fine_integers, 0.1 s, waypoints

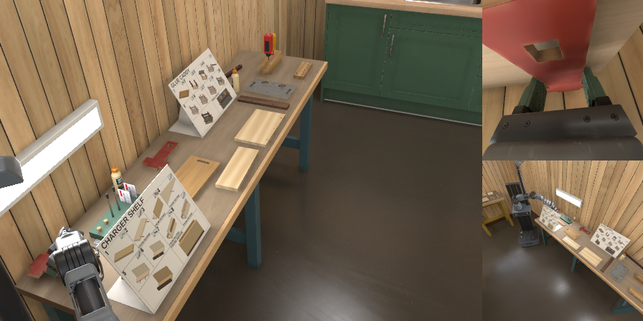R 98 672 54, -28 44 -85, -85 -52 1, 59. Base. Camera -11 -594 1305, 46 64 -61, 79 -61 -5
9753,67159,5382,-24363,13705,6969,5923,0,0,0

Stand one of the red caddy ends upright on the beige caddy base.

9954,67078,9425,-22922,16522,7774,4927,66,0,9
